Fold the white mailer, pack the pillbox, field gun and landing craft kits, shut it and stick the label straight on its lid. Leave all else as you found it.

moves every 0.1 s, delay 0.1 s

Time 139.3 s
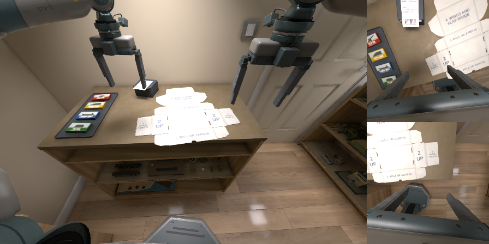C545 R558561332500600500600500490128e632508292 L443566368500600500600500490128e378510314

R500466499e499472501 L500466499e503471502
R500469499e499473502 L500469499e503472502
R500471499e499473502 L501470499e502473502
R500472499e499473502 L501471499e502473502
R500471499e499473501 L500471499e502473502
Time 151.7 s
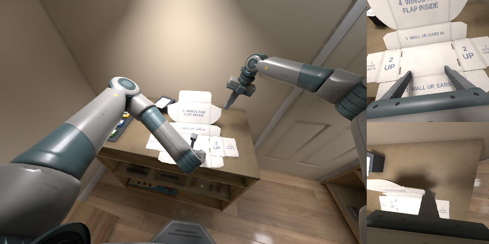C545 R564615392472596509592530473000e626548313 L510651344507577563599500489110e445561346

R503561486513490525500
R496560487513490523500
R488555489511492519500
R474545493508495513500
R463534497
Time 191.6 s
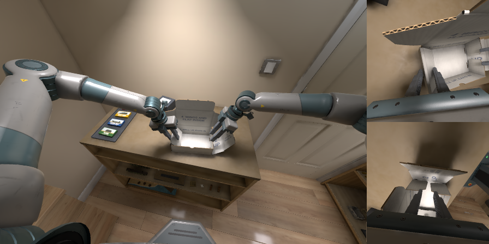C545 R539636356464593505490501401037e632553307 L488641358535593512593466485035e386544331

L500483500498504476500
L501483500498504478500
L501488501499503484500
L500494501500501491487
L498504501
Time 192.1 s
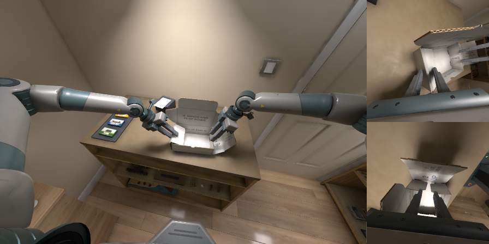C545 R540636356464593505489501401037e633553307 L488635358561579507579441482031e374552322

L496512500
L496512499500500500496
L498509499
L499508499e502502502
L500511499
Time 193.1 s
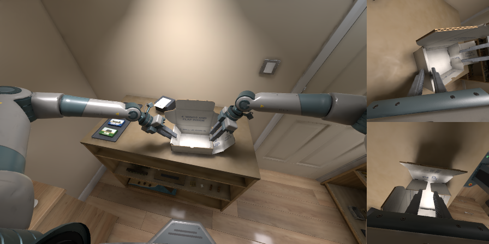C545 R539636357464593505489501401037e632553308 L487640360564576508576438481027e372556322

L497524498500500503490
L497523498500501502490
L497523498499501502490
hold
hold
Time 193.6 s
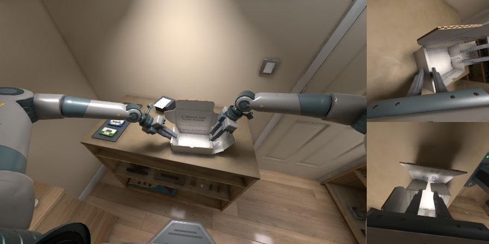C545 R539636357464593505489502401037e632553308 L487641360564576508576438482029e373557323

L497523498500501503500
hold
hold
hold
L498514498500501504510
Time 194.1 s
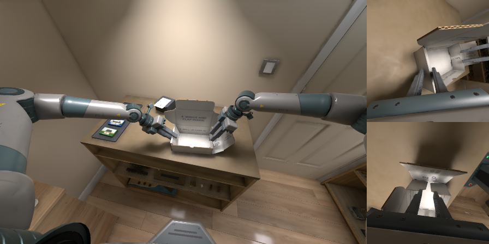C545 R539636357464593505489502401037e632553308 L487641360564576508576438482029e373557323

L500509498500500508500
L504504498501499515500
L503504498503497524500
L503507498504495532500e562461538
L502510500505494537500
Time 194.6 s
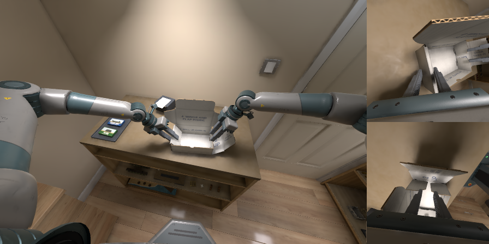C545 R540636356464593505489501401037e633553307 L488644358553584508584449483039e379552326

L501512501505493538500
L499513501505493536490
L496508501504495526500
L494503500502497514490
L492499500501499506488
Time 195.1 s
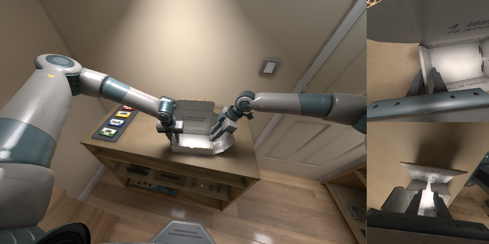C545 R539636356464593505489501401037e632553307 L488649358506598516599495489029e410541341

L494498500500500501490
L496497499500500500491
L498498499500500500494
L499499499500500500500
hold
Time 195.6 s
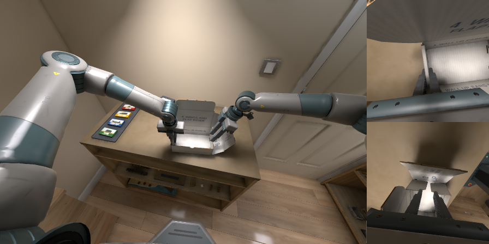C545 R539636356464593505490501401037e632553306 L486649359501598517599501490009e412540341

hold
hold
L499503499
L499507499
L500511499
L500514499
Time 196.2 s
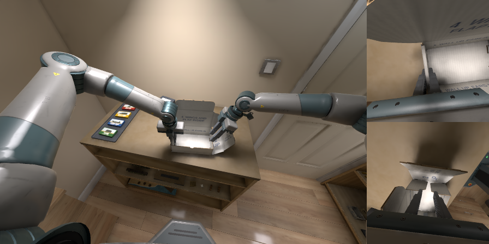C545 R539636356464593505489501401037e632553307 L486650359502598517599500490009e411540341

hold
hold
L499514499
hold
hold
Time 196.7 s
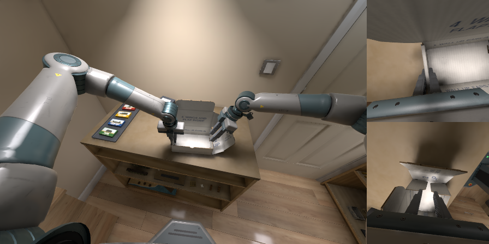C545 R539636356464593505489501401037e632553308 L486650359501598518599501490010e412541342

hold
hold
hold
L499505499499500500510
L499499499499500500509
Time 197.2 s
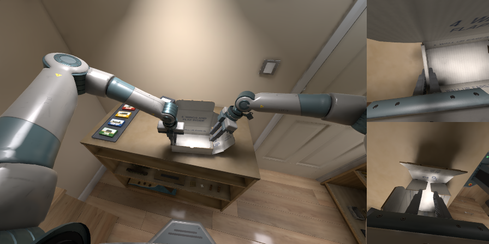C545 R539636356464593505489501401037e632553307 L486651359501598517599501490019e412542342

L500494500
L501490499500501498504
L502489498499502492500e483496494
L504485499498503486505
L504482499498503481500
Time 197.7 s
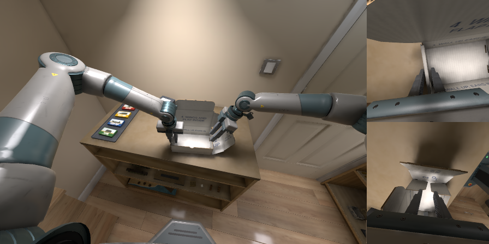C545 R539636356464593505490501401037e632553307 L486648358508598516599494488028e407540340

L505480499498504478504
L504481499498504477500
L502482499498504476500
L501483500498504476500
L500483499498504477505
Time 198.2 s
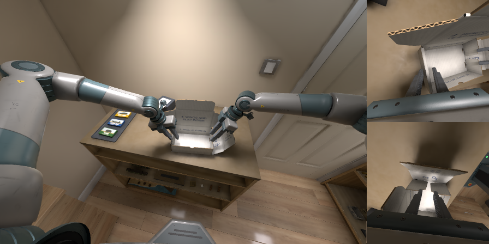C545 R539636356464593505490501401037e633553307 L488641358536593512593466484032e390543333

L500483500498504477500
L501484500498503478500
L500489500499502484500
L500494500499501491485
L498504500e496505497
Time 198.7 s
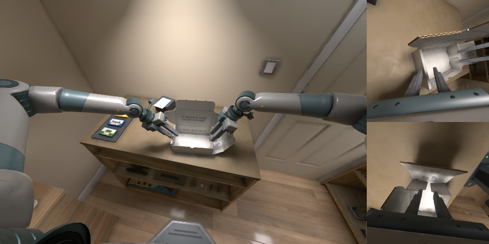C545 R540636356464593505489501401037e633553307 L488635359562578508578440481026e373552322

L496512500
L497513499
L498509499
L499508499
L499511499
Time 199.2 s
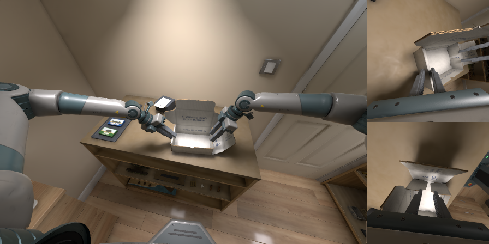C545 R539636356464593505490501401037e633553307 L487638359563578507577439481022e373553322

L499517499
L498520499
L497524499500500501500
L497527499
L496525499
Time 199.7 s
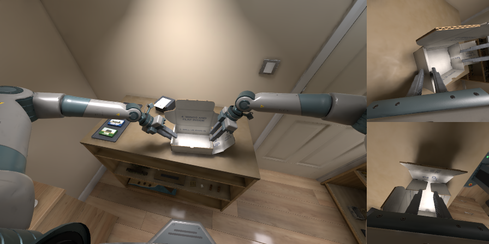C545 R539636357464593505489502401037e632553308 L487641360564576508576438482029e373556323

hold
hold
hold
hold
L495519498500501503508
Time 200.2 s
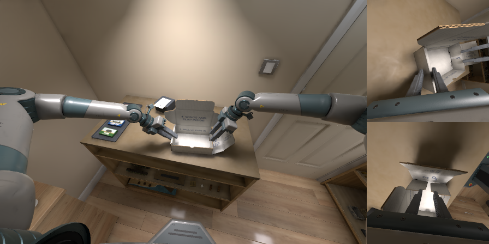C545 R539636357464593505489502401037e632553308 L488642360564576508576438482031e373557323

L496513498500500505500
L498504498500500508492
L499503497501499516500
L501506497502497524497
L502511497504496531500e559465536
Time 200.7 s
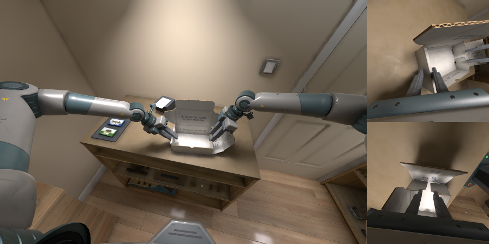C545 R540636356464593505490501401037e633553307 L488644359552585509585450483031e380551327

L502514499505494535500e576466540
L501512501505494536500
L500508501504495527500
hold
L499501500
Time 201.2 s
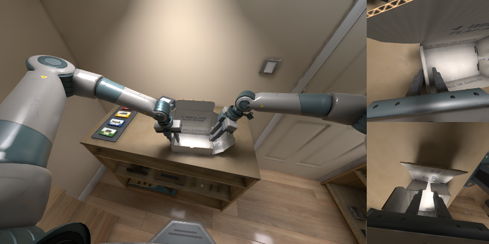C545 R539636356464593505490501401037e632553307 L488648358514598515598488488031e403542338

hold
hold
R500499499500500500500
hold
hold
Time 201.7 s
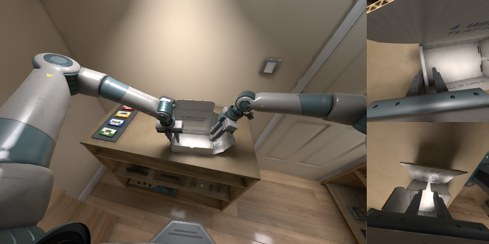C545 R540636355464593505489501401037e633553306 L488649358511598516599490488031e407541339

hold
hold
L499497499500501494500
L498495499499501491500
L498500499500499500500
L497505499501497513500
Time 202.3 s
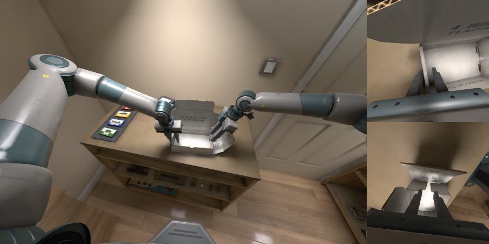C545 R539636355464593505489501401038e633553306 L488648358517597515598485488031e402542338

L497506499502497517500
L496502500502498512487
L494498500
L493497500500500502481
L494497499
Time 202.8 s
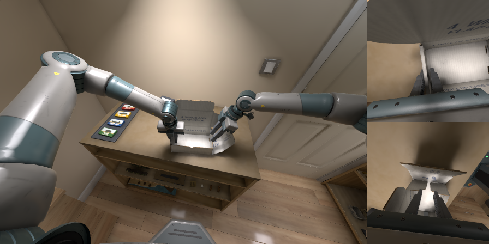C545 R539636355464593505490501401038e632553306 L486649358502598517600500490018e411539341

L497498499500500500500
hold
R500501499
hold
L500500499
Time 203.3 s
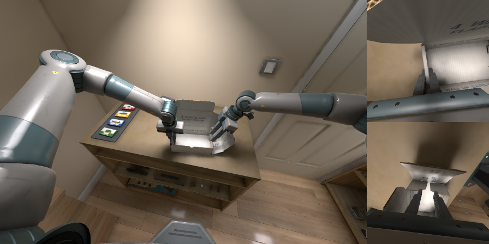C545 R539636355464593505490501401038e633553306 L485649358501598517600501490009e411539341

L500503499
L500507499
L500511499
L500513499
hold
L499513499
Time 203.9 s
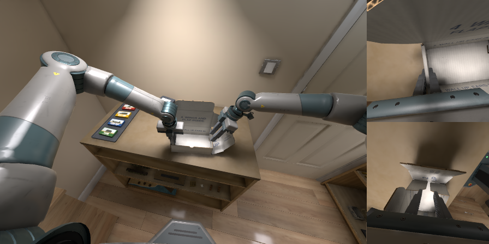C545 R540636356464593505489501401038e633553307 L485650359501598518600500490010e411540341

R499501500 L499511499
hold
hold
hold
L500500500500500500500
hold
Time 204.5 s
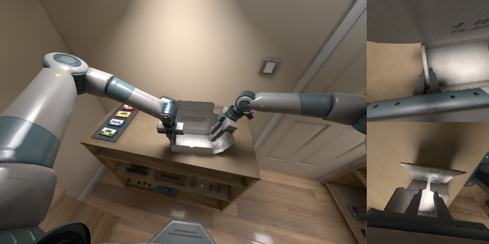C545 R539636356464593505490501401038e632553307 L485651359501598518600500490010e412541342

hold
hold
L500499499
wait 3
R506482498501498500500 L499504499500500500506
R513466497502495500496 L499508498499500500500
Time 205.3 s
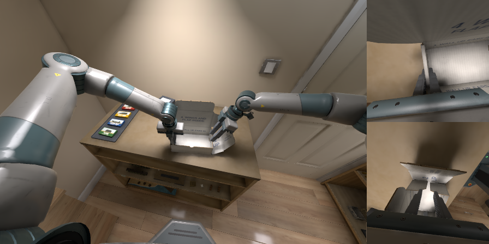C545 R539636355464593505490501401038e633552306 L485651359501598518600500490011e411541341

R520459496507487500500 L499511498
R524465494512477500491 L499511498498500500500
R527474492515469500500 L499509498493500501500
R529479493517465501486 L498509499486500502500
R530482493517464501500e524501471 L498509499481499502500
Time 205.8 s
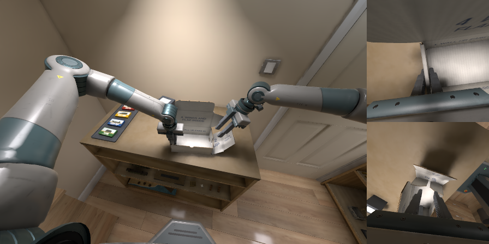C545 R547624354463593507511512401039e640549299 L485653359501599515600500490015e412543342

R529484493518464501495e523501470 L498508499478499502500
R529487493519464500500 L498506499478499502500e514518505
R528491493520464500494 L499505499479500502500
R528497495521464501500 L499505499485500502500
R528504496521465501495 L499506499
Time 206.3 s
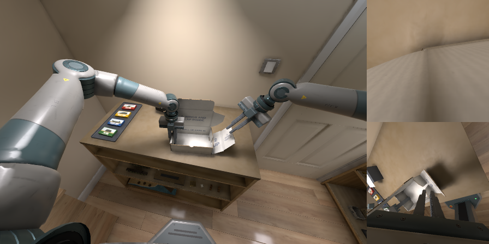C545 R560617351457590511560538429014e651550284 L485653359499599483600500490015e416548343

R528510497523466502500
R527516497524467502493
R526521498524467502500
R522525499523469502500
R508532500518477502500
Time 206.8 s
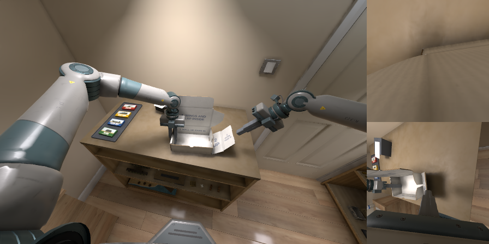C545 R571622350448584516580554473000e657556273 L485653359498598479600500490015e416548344

R493538501512485501500
R488530501
hold
R496506501501499500500
R498501500
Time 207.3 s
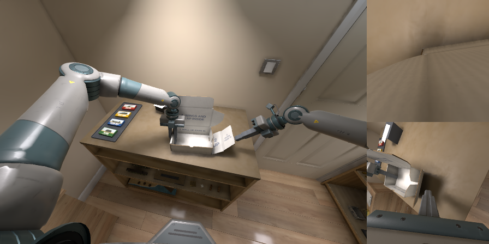C545 R571634351443580518582558501000e658564271 L485653359498598479600500490015e416548344

hold
hold
R486489501497500500500e494493514
R474480502495500500500
R463472503495500500500
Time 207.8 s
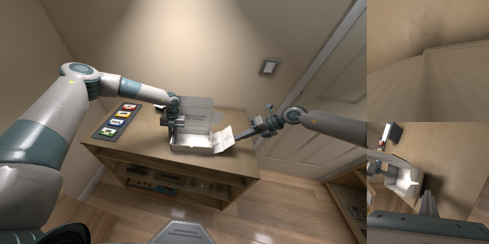C545 R569633351443580517581558500000e657564271 L485653359498598479600500490015e416548344

R458473503497500500512
R456479504498500499500
R454487504499500498533
R453497504e477496536
R452505504500501497523e475497537
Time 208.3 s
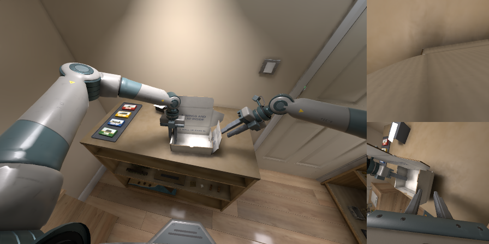C545 R552625353444582513582557498039e651560283 L485653359498598479600500490015e417548344

R453511504500501496500e471499539
R456515504500500496509e471501537
R467523503500500498500e478511526
R480528502500500502494e490517511
R496523500501499507500
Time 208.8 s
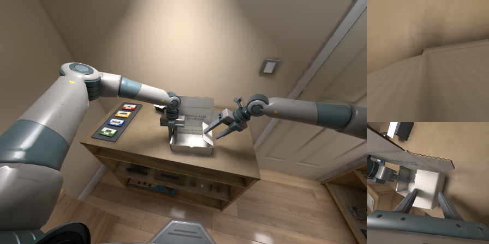C545 R536630354447584514585553497070e641559298 L485653359498598479600500490015e417548343

R508513498501499511471
R513504498501499509500
R510499498501499506477
R508501499
R503505499500500500496
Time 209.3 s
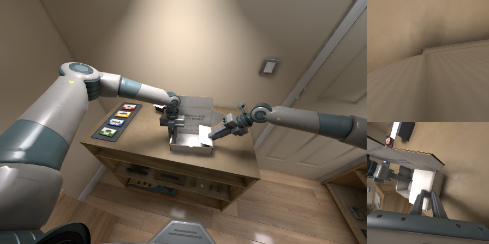C545 R538634354438577514578562499021e645566292 L485653359498598479600500491015e416548344

R502512499
R501517499500500499500
R501523499
R501526499
R501521499500500499497
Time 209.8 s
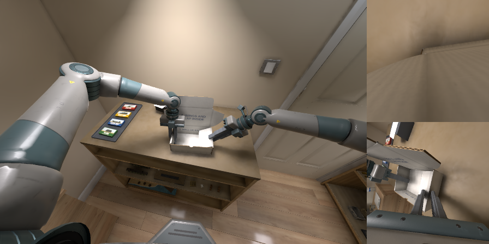C545 R539638354438577515578563499020e645568292 L485653359498598479600500491015e417548344

R501515499
R502513499499500498500
R501512499499500495500
R498513498498500485500
R496515498497502473509
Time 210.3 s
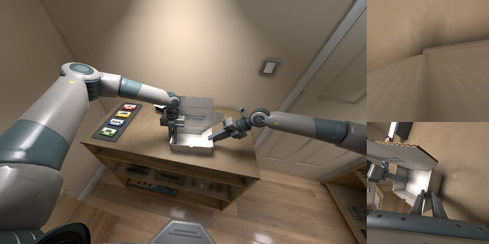C545 R539640355438577515578563498022e645570292 L485653360498598480600500491015e417548344

R495518499496503464500e451467557
R495517501496504461500
R499514502497504460500
R501513501497504462497
R504509501499503473500
